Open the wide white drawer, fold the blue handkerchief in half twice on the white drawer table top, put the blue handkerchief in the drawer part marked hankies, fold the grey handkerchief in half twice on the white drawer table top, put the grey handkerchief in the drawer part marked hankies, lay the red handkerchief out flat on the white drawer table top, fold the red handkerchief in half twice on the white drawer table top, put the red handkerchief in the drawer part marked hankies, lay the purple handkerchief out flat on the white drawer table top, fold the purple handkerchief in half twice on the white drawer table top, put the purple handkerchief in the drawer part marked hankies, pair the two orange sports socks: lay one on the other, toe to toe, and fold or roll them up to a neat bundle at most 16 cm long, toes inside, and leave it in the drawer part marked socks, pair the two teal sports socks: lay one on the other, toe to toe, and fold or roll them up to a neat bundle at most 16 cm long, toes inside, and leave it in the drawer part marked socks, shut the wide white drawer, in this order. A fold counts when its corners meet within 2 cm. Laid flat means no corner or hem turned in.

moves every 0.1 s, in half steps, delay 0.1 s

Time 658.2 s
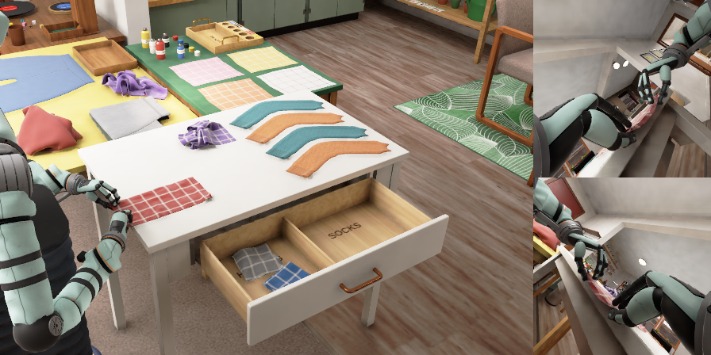C533 R407750568510564576508423564005t513528605i517544606m504547606e387726448 L392750590573564478439577519008t513473605i517454606m503452605e275725621

Rt500507499m500494499 Lt500494500i500506498m500506500
Rt500508499m500494499 Lt500494500m500506500
Rt500507498i500496499m500498499 Lt500492499i500504499m500506499
Rt501514495i499491496m500495497 Lt500492498m500504498
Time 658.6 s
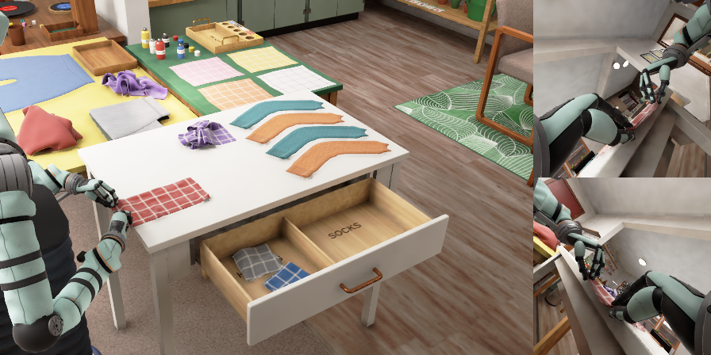C533 R406750568510564576508423564000t513530606i518542605m504543606e387725448 L392750590573564477439577519000t513470606i518458605m503457607e274725621

Rt501520492i498487494m500492496 L498502499t501485495i499509497m501506497
Rt501521492i498486494 Lt502478491i498513494m501509495
Lt502477491i498513494
Rm502492496
hold
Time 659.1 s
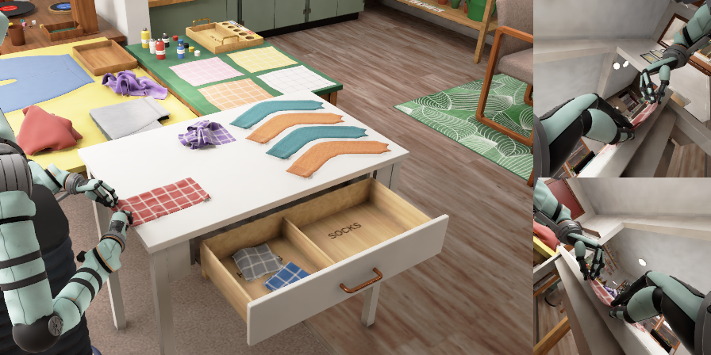C533 R406750568510564576508423564000t513530605i518541605m502543606e387725448 L392750590573564477439577519000t512469606i517458605m502458606e274725621

hold
hold
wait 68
R498490499498502504500 L500490500499500502500
R500478500495502506500 L502478501497498505500
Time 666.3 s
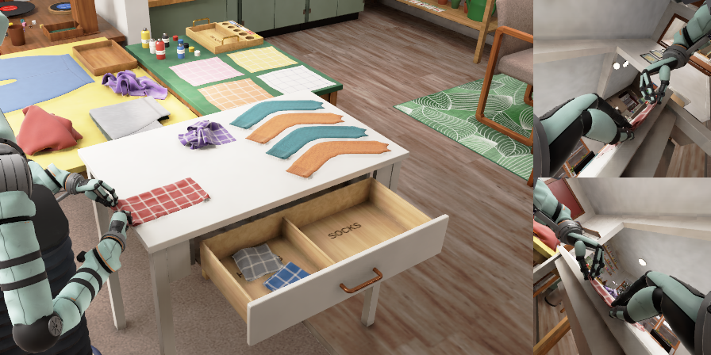C533 R406750568510564576508423564000t513530605i518540605m504543607e387725448 L392750590573564477439577519000t512468605i516458605m501459606e274725621

R503466504494502508500 L504466504495498511500
R506458505493502510500 L509458504492498512500
R512458508489502513500 L512458508491498513500
R517460511488502514500e587470523 L515460510492498516500e556470568
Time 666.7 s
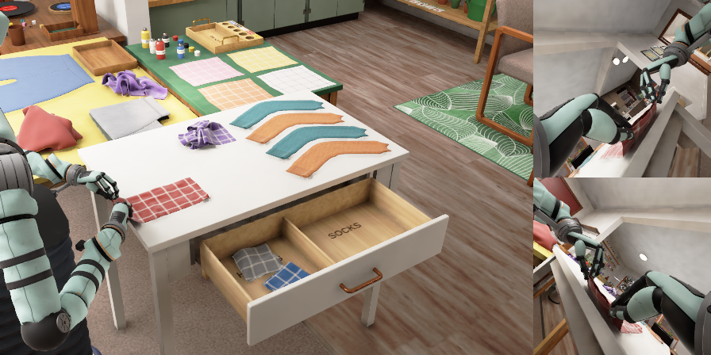C533 R408742569506569572515428568000t513530605i518541605m504543606e396721448 L394742591568569475432572515000t512468605i516458605m501459606e278721630

R521462515488502514500 L522462513491498518500
R527464518488502514500 L527464518491498518500
R529466519487502516500 L527468518491498518500
R529466519487502516500 L529468519491498518500
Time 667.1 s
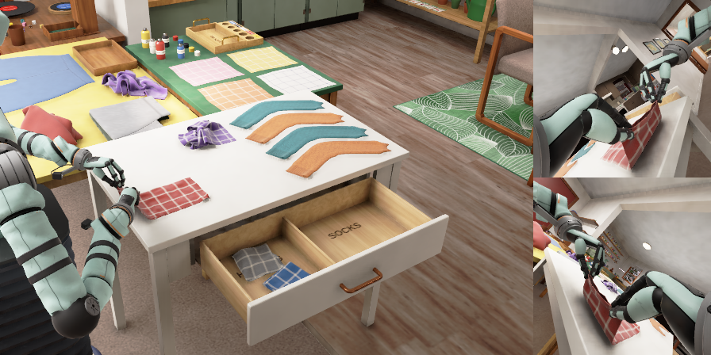C533 R413735572500575566523436573000t513530605i518540605m504543606e408716451 L398734594560575472424564510000t512468605i516458605m501459606e286715640

R529468519487502516500 L530468520491498518500
R530468520485502517500 L530468520490498520500
R531472522485502517500 L532472521491498522500
R533476523485502517500 L534474521491498522500
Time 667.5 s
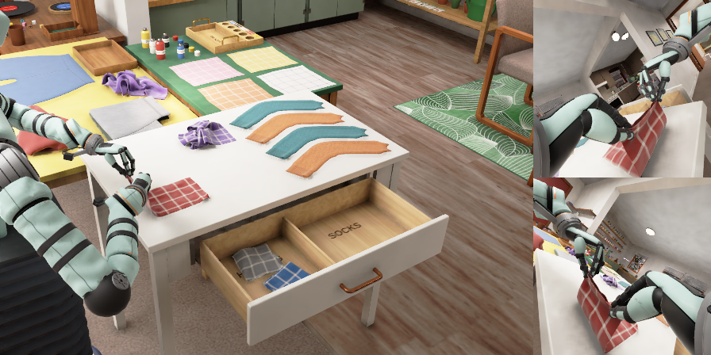C533 R420727576490581558532447579000t513530605i518540605m504543606e423707458 L405727599549581467415553504000t512468605i516458605m501459606e298706651

R533480523484502519500 L534480521489498521500
R536484522484502519500 L534486521489498521500
R537490525484502519500 L536490522491498522500
R537494525482502518500 L538494523490498524500
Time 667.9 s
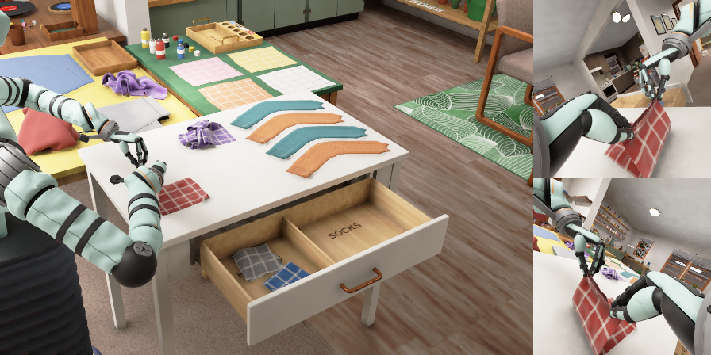C533 R429723582478585547540464584000t512530605i518540605m504543606e437691468 L414723605534585461407536498000t512468605i516458605m501459606e313690659

R537498525482500518500 L539498524490500524500
R535504524484500519500 L536504522491500522500
R533512523485502517500 L534512521491500522500
R530518524485502517500 L532518521492500521500
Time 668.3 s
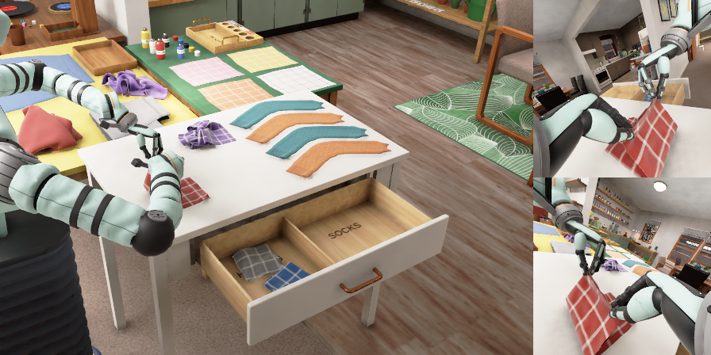C533 R436723587467587537544479587000t512530606i518540605m504543606e442682475 L422723610521587455402521496000t512468605i516458605m501459606e322680661

R531524522486500515500 L532524521493498519500
R528528521487500513500 L530528517493498519500
R525532517487500512500 L526532515494500517500
R523534516488500510500 L524534514496500513500
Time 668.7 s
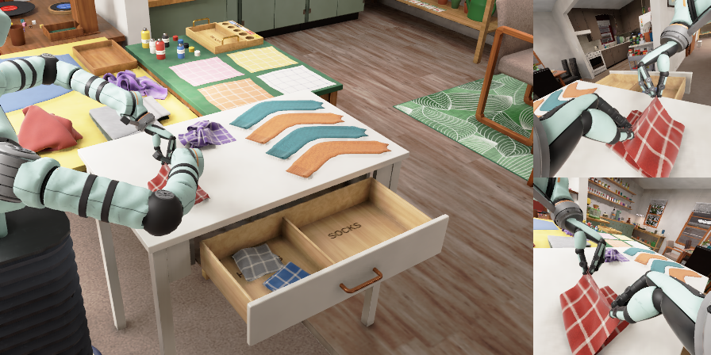C533 R444728593456585528546494589000t512530606i518540605m504543606e445678485 L430728615507586449400505495000t512468605i516458605m501459606e332676660

R521536515488502510500 L522536513496498513500
R521536515490502511500 L522536513496498513500
R521534515492500507500 L522534513496500512500
R521534515494500504500 L524532514496500507500
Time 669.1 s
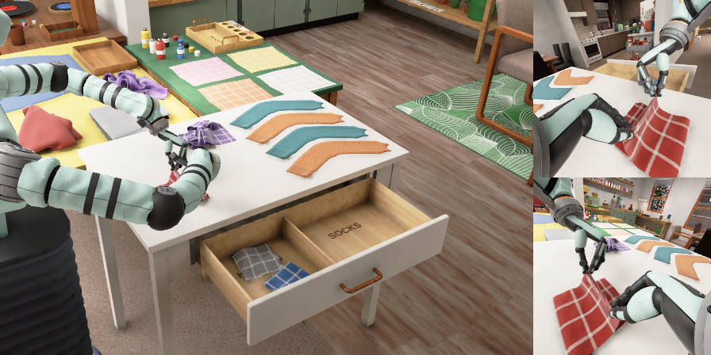C533 R450736596449583521546506588000t512530605i518540605m504543606e444682494 L436736619498584445400494495000t512468605i516458605m501459606e340681655

R521534515496500503500 L524530514498498504500
R521532512496500503500 L521526515500498504500
R515524510496502503500 L514520512500500504500
R508514506497502501500 L508512506
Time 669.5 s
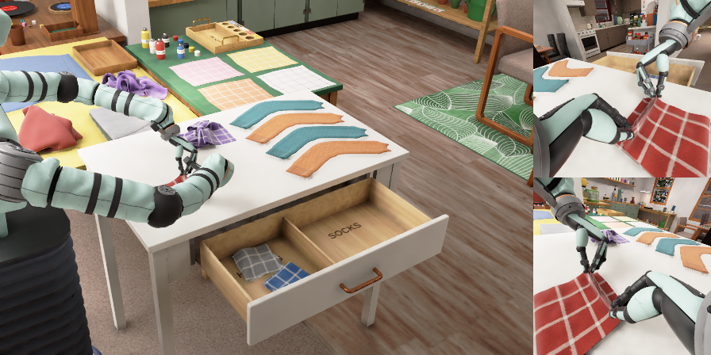C533 R456744600445582517545511589000t512530606i518540605m504543606e441688503 L442743623494582443401489495000t512468605i516458605m502459606e347686649

R502506501 L502506501
hold
hold
hold
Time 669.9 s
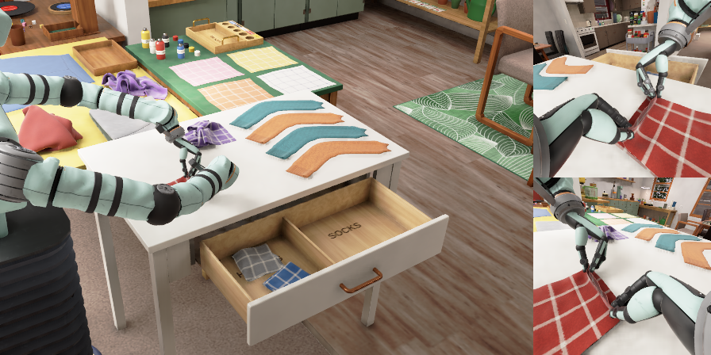C533 R458746602444581517545513588000t512530606i518540605m504543606e440689506 L444745624493581442401488495000t512468605i516458605m502459606e349688647

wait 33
R496496496 L495496497
R496494496t502518494i499492497m500495497 L495494497t502483494i500510496m502504497
R496492496t501506497i500503500m499504499 Lt501496497i501498499m501496499
Rt501495499i500514502m499511500 L495494497t501507499i501491500m502490499
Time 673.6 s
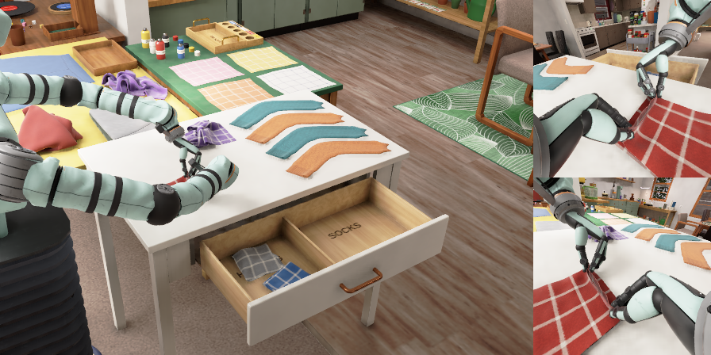C533 R458746602444581517545513588000t512530606i518540605m504543606e440689506 L444744624493582443401488495000t512468605i517458606m502459606e349687647

Rt500491499i500516501m500512500 Lt501510500i501485501m501486500
Rt500489500i500516500m500511500 Lt500512500i501486500m501487500
R495496497t500494500i500507499m500506499 Lt500506500i500493500m500493500
Ri500502499
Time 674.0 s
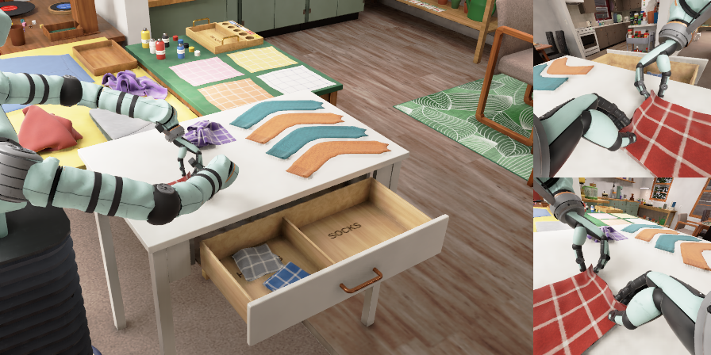C533 R458745602444581517545513588018t512524604i518555606m503554606e440689506 L444744624493582443401488495018t513476605i518445606m503446605e349687647

Ri500499500
hold
hold
R499496497m500499500 L496496498
R503496499 L502496501
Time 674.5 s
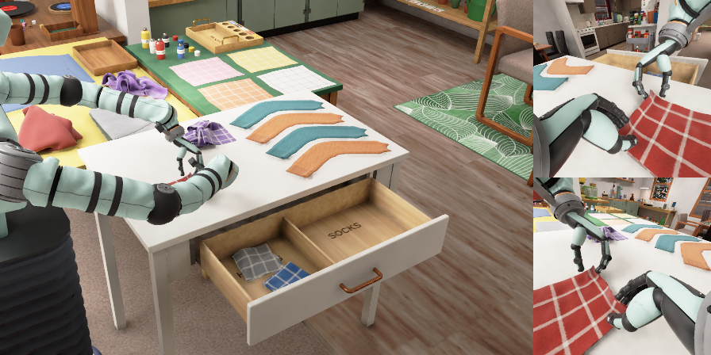C533 R458745602444581517545513588023t513521604i518557606m503557605e440689506 L444744624493582443401488495023t513478604i517443606m503444605e349687647

R507496504 L506496505
R510494507 L511494510
R511488505502500496500 L512490508
R509484504504500493500 L506486505504498496500
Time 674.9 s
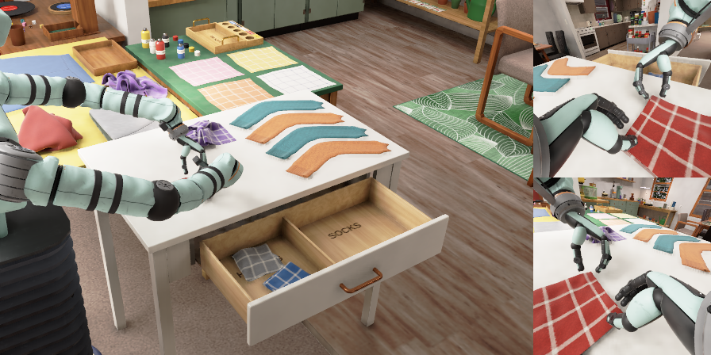C533 R461744604445582517545512588022t513521604i518557606m503556605e439688510 L447743626493581442401488495023t513478604i517443606m503444605e353687644

R505480503504502491500 L504480502507498490500
R500476500505502489500 L500476500508500488500
R497474496507500486500 L496474500510500489500
R496474496509500487500 L495474497511500487500e512492495
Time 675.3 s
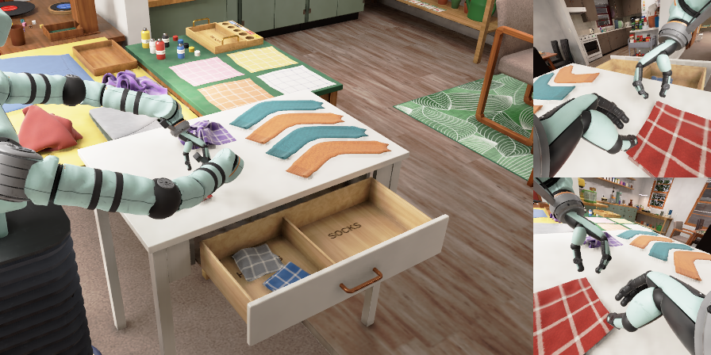C533 R463740605451585521546505589022t513521604i518557606m503556605e440687508 L449739627499585447400495495023t513478604i517443606m503444605e351685646

R494478495508500488500e498496513 L495478497508500488500e512494495
R493482496506500492500 L496482496504500491500
R495488497503500495500 L494488495503500495500
R496494496502500496500 L493494496
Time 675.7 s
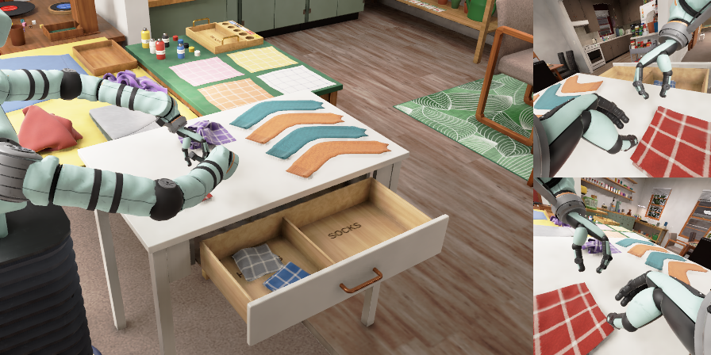C533 R463737605456586524546498589022t513521604i518557606m503556605e442685505 L449736627504587450400502495023t513478604i517443606m503444605e349683649

hold
hold
hold
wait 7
R493496496 L495496497503498499500
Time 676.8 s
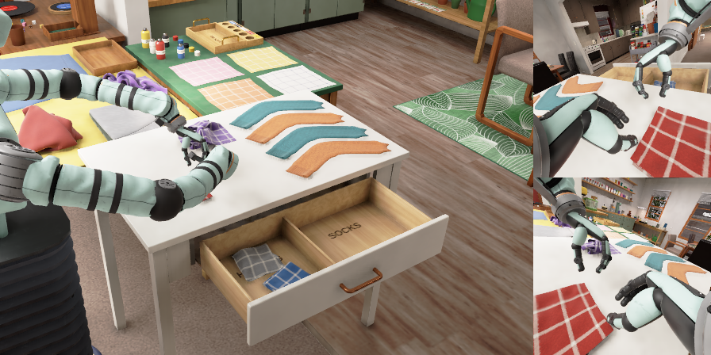C533 R463737605457587525546498589022t513521604i518557606m503556605e442685504 L449736627504587450400502495023t513478604i517443606m503444605e349683649

R487496496503496495500 L489496495506494496500
R478496496506490492500 L483498489511490496500
R470498494511484487500 L477498484516486495500
R463498493514480485500 L472498479518482491500
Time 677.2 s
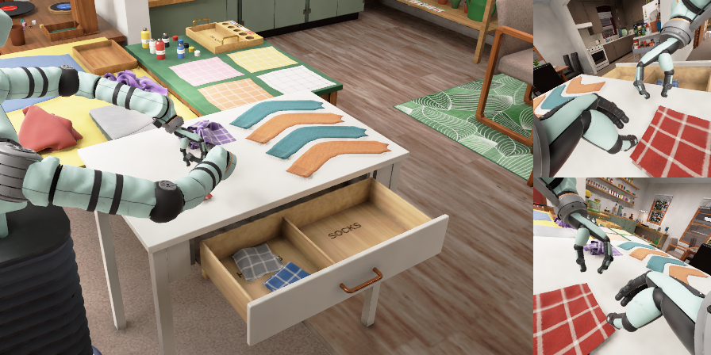C533 R460737605459587525541493591022t513521604i518557606m503556605e442686502 L447736627509589456401505490022t513478604i517443606m503444605e346678653

R463498493514478485500 L470502476518482491500
R465500494514478485500 L470504476519482494500
R465500494514478485500 L472506479520482492500
R467500495514478485500 L475506483518482491500
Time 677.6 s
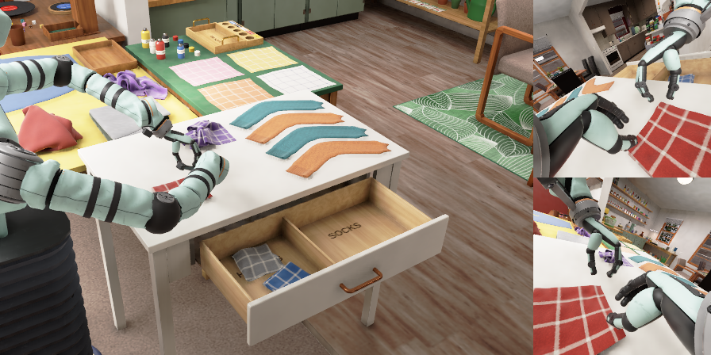C533 R454737604465589529523479595022t513521604i518557606m503556605e440692498 L443736624520593471404514477022t513478604i517443606m503443605e341679655

R469500496514478485500 L477504484518482491500
R471500495514476485500 L479504483521480490500
R474502494514476485500 L483506485521480490500
R476502495514478485500 L485506486518482491500
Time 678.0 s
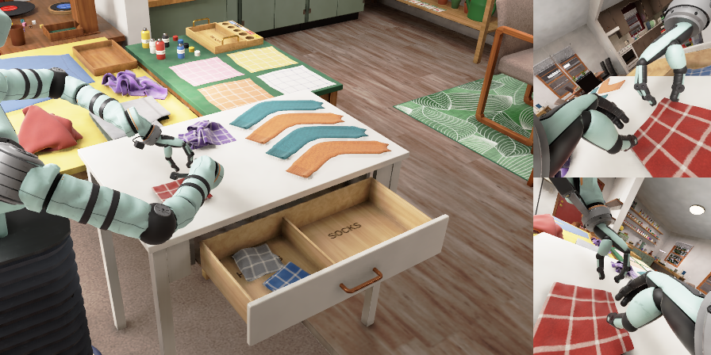C533 R449737604469589532506468595022t513521604i518557606m503556605e438696497 L439737622529594486408524468022t513478604i517443606m503443605e338686654

R478502496514478485500 L485506486518482491500e514532476
R479502496514478485500 L486506488521480490500
R482502496514478485500 L487508489521480490500
R485504495514478485500 L489508490520482492500
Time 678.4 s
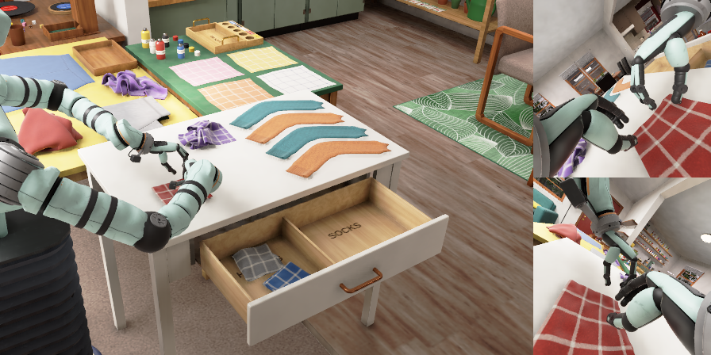C533 R444738604473589537485458590022t513521604i518557606m503556605e435701497 L437737620537593504416536459022t513478604i517443606m503443605e337695650

R488502496514478485500 L491506491520482492500
R491504496513478487500 L493508492518482491500
R493506496510484489500 L495510493514486494500
R495508497506490492500 L496512496509490496500
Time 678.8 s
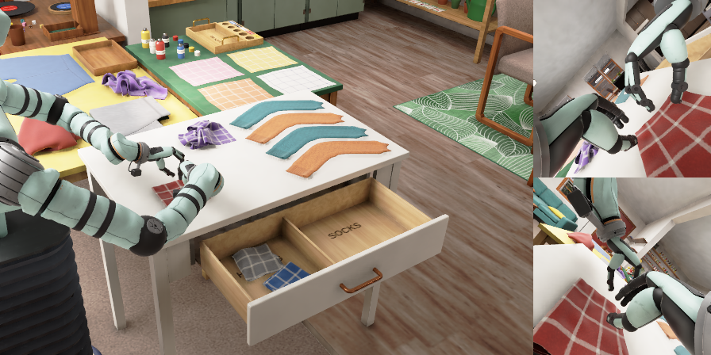C533 R443739603476587543465451580022t513521604i518557606m503556605e432705499 L436739620541588522425547454022t513478604i517443606m503443605e338704644

R495514497 L497518496
R497520496 L497522496503500499500e516496495
R497524496 L496526498e515494496
R496528498 L497528501500500500500e514498494
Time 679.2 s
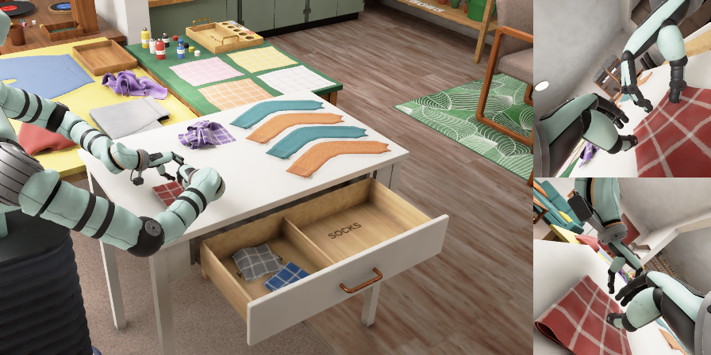C533 R442743603477587544460450577022t513521604i518557606m503556605e430708500 L435743619542586528428551453022t513478604i517443606m503443605e339707641

R496522498 L496524498
R496514496 L496516498
R496506496 L496508498
hold
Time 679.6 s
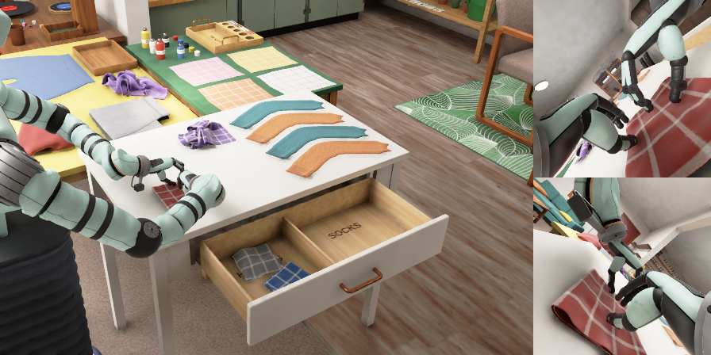C533 R442747603477587544460450577021t512523604i518557606m503556605e429709501 L435747619542586528428551453021t513476604i517443606m503443605e339708640

hold
L498504499t500503501
hold
Rt501498501 Lt500504501
hold
Lt499505501
Rt501497501
R490502493500504500500 L497504496500506500500t499506501
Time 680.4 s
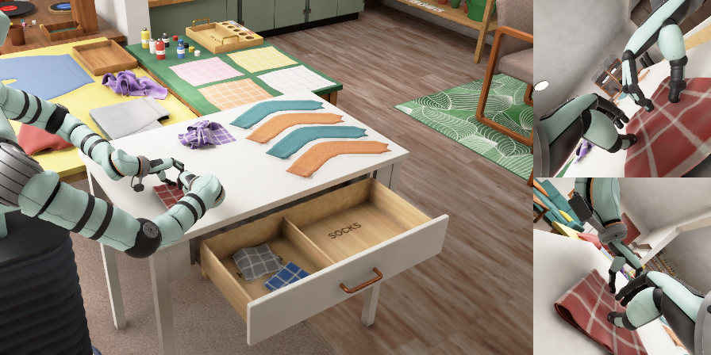C533 R442747603477587544460450577020t513524604i518557606m503556605e429709501 L435747619542586528428551453020t513476604i517443606m503443605e339708640

R483502489500506500500t501496501 L495504493500514500500
R477504484500510500500 L491504491500520500500
R472504479501514498500e497508479 L490504488499526502500t501507501
R469504478501516498500t501494501 L489504486499528502500
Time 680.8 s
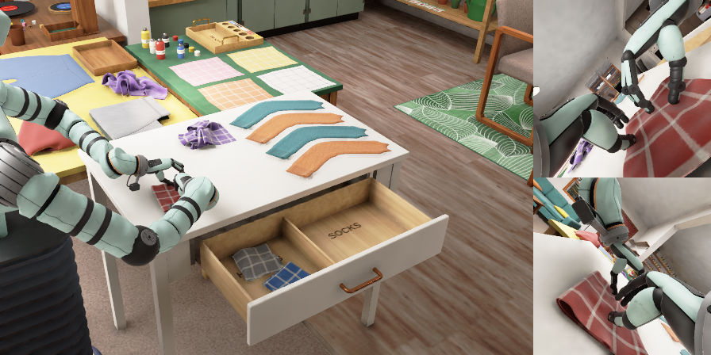C533 R439747601480587546465450579019t512525604i518557606m503556605e428711497 L435747618545586523423551461020t512476604i517443606m503443605e338706643

R469504478500516500500 L489504486499528502500t501508501
R468504479499516502500t502493501 L490504484497528501500t501508501e508464520
R467504481500516500500 L493504483498528499500t501508501
R465504480500516500500t502492501 L493504483500530500500t501508501
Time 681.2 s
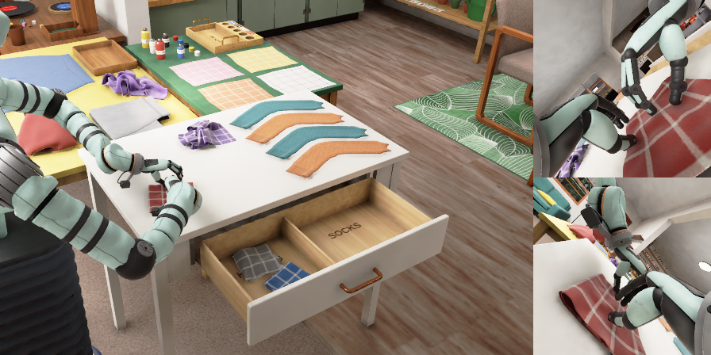C533 R433747597486587548474450583020t512524604i518557606m503556605e428712486 L434747615548587513416550478021t512477604i517443606m503443605e336699649

R463504479500516500500 L491506482499530502500t502508501
R462502483500516500500t502491501 L490506479499528502500
R459502484499516502500 L489504477500530500500t502509501
R459504484499516502500 L489504477500530500500e512478504
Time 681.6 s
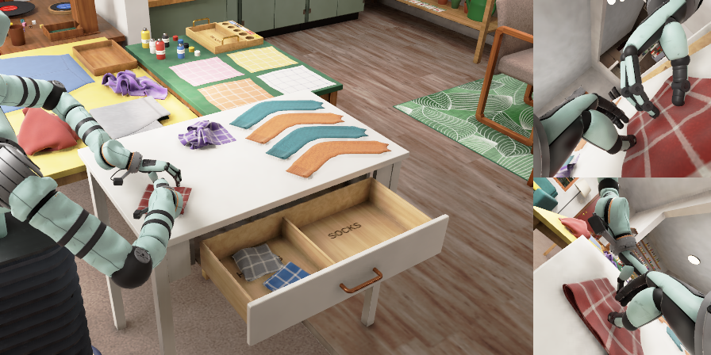C533 R426747593492587549484450585021t512523604i518557606m503556605e428711479 L432747611550587503413550496021t512477604i517443606m503443605e335694652

R461506485500518500500t503492501 L491506478498530499500e514480503
R460506487500518500500 L491506473497532501500t502508502e513486500
R460506487502518501500 L489506472499532502500
R462506488502518501500 L489504472500532500500
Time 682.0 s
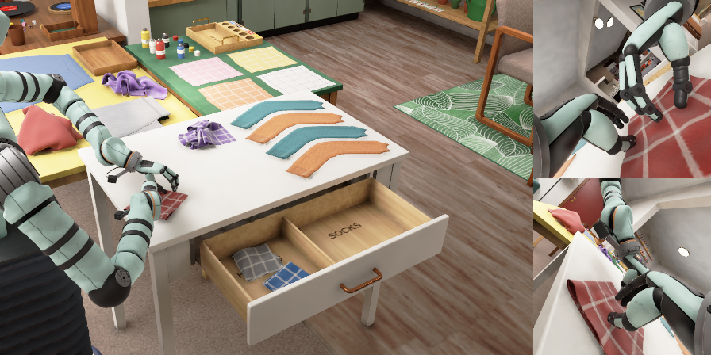C533 R419747590498587550496450586022t513522604i518557606m503556605e416721474 L431747605549587491415550516022t512478604i517443606m503443605e335689654

R463506488500520500500t502492501 L488506470500532500500t503509502
R463506488500520500500 L488506470500532500500t503509501
R465506489500518500500 L487506469497532501500
R466506492500518500500t502491502 L486506466497532501500
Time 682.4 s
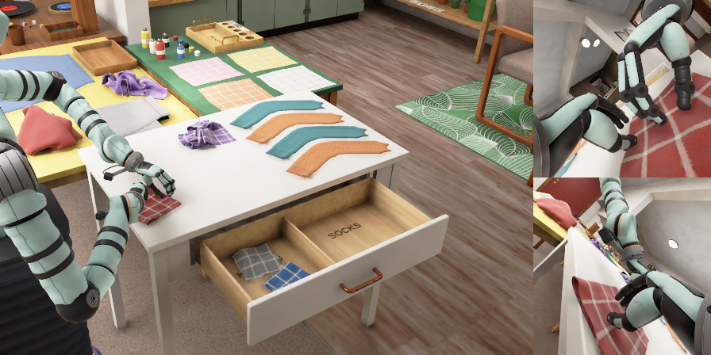C533 R412747588506586550509450586021t513522604i518557606m503556605e395733473 L428747599545587478422550538022t513477605i517443606m503443605e335688655

R468506493500518500500 L486506466500530500500
R474506494500514500500 L487506471500524500500
R480508495500510500500 L490506479500518500500
R488508496500506500500
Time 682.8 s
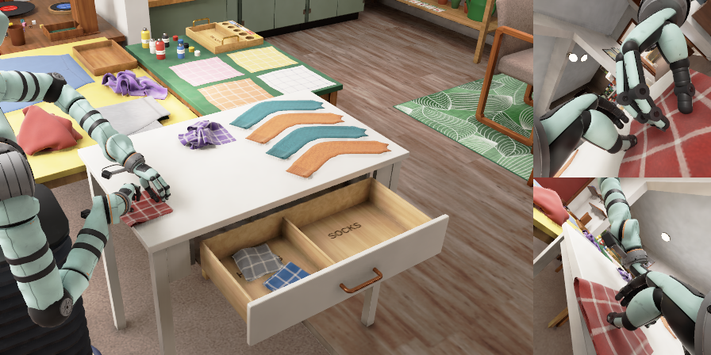C533 R407747587511586549518450584022t513522605i518557606m503556605e383736474 L426747594541587471429550550022t513478604i517443606m503443605e336688654

Rt502491501 Lt502510501
hold
hold
R498494499 L498492495
R498482499 L498480495
